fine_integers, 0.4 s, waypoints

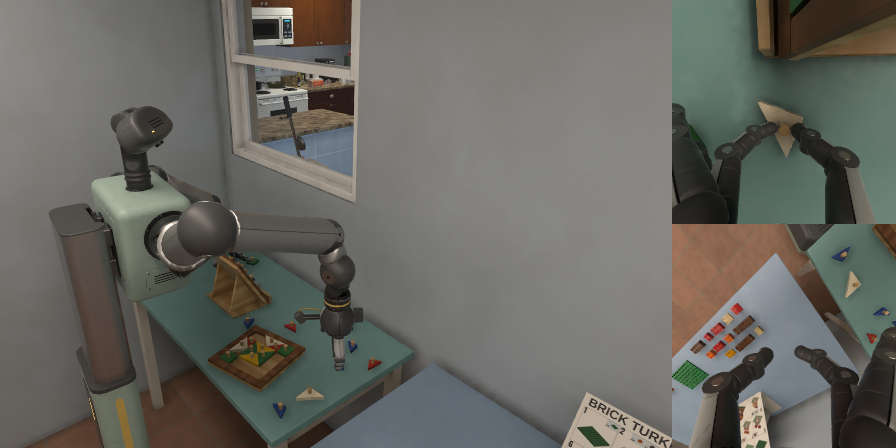R 299 -541 345, 0 -1 -100, 50 87 -1, 24, tips 0 -21 145, 23 103 129, 0 20 147, -23 103 129. L 487 526 33, 7 -19 -98, -100 -2 -7, 15, tips 0 17 145, 23 -103 129, 0 -15 147, -23 -98 133. Base. Camera -247 -1268 1091, 54 73 -41, 80 -59 1
29876,-54102,34483,8124,30328,-120,2373,0,-2149,14457,2303,10270,12914,0,1993,14665,-2303,10270,12915,48707,52554,3344,21620,-21434,2832,1463,0,1704,14548,2303,-10299,12864,0,-1529,14692,-2303,-9835,13290,0,0,0

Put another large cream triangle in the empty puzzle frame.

29861,-54102,34480,8125,30335,-104,2423,0,-2177,14468,2303,10267,12928,0,2029,14676,-2303,10266,12929,48706,52556,3348,21619,-21433,2835,0,0,1154,14396,2303,-9899,13164,0,-839,14471,-2303,-10035,13090,1,-16,-3
